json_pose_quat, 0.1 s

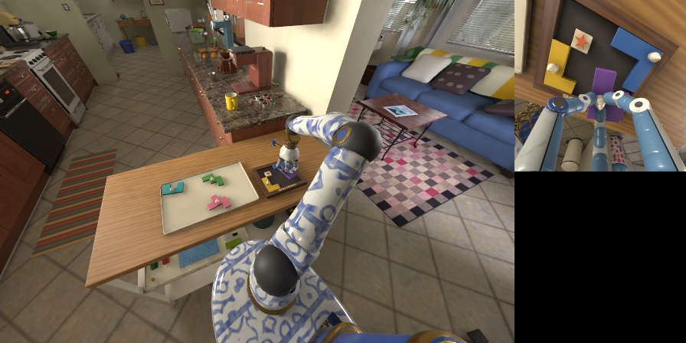R 380 -366 93, 0 1 -100, -32 -95 -1, 12, tips 0 -14 146, 12 7 146, -12 7 146. Base. Camera 3 103 713, 54 -41 -74, -61 -80 0
{"arm": {"position": [0.380, -0.366, 0.093], "rotation": [0.004, -0.987, 0.163, -0.001], "gripper": 0.012, "thumb": [0.000, -0.014, 0.146], "index": [0.012, 0.007, 0.146], "middle": [-0.012, 0.007, 0.146]}, "base": [0.000, 0.000, 0.000]}

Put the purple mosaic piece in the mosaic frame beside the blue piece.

{"arm": {"position": [0.375, -0.388, 0.076], "rotation": [0.002, -0.962, 0.272, 0.001], "gripper": 0.000, "thumb": [0.000, -0.007, 0.143], "index": [0.002, 0.001, 0.141], "middle": [-0.002, 0.002, 0.141]}}
